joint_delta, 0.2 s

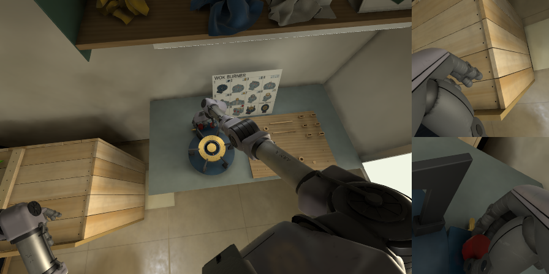R joints 45 4 18 43 -52 -75, 581 -218 59, -9 3 -100, 64 77 -4, 27, tips 15 24 124, 22 66 125, 5 67 125, -12 43 55, -28 40 51. L joints 12 37 98 23 -105 0, 410 524 292, -54 21 -81, -84 -13 52, 96, tips 15 12 123, 26 -105 124, 5 -106 125, -16 -106 122, -40 -102 103. Torso joints 787. Base. Camera 207 -29 944, 31 -19 -93, -53 -85 0

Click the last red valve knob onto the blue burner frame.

R499499500497501502484t503533488i499485496m500485494r500500500l500499501 L500500500500500500500 B500500500
